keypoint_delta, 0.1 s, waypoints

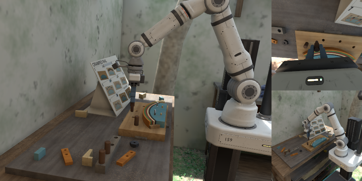R 8 300 1010, 0 100 -1, -2 1 100, 19. Base. Camera 457, 2 25 97, 100 -7 0

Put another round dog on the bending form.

R510520534499500520501500484 B500500500
